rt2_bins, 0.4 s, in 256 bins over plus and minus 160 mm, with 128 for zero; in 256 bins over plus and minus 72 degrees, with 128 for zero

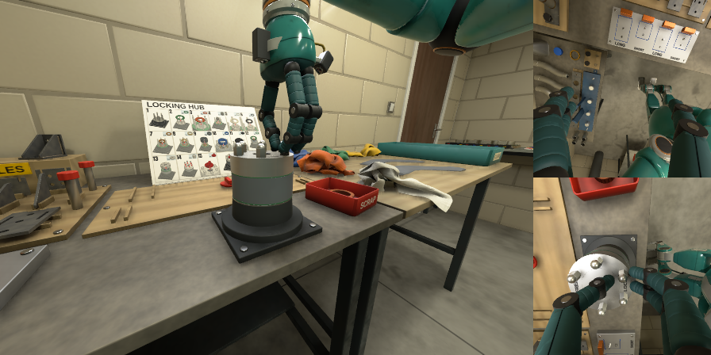R 368 -254 1000, 0 0 -100, -99 15 0, 20, tips 0 -19 145, 12 18 146, -12 18 146. L 339 403 1263, 0 0 -100, 0 -100 0, 126, tips 0 75 145, 12 -74 147, -12 -74 147. Base. Head -40 15. Camera 175 -60 1018, 74 -62 -26, -64 -77 0

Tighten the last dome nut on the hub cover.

0 127 129 128 128 128 152 239 128 133 128 128 122 129 128 122 128 128 128 128 128 128 128 0 128 128 128 128 128 128 128 128 128 128 128 128 128 128
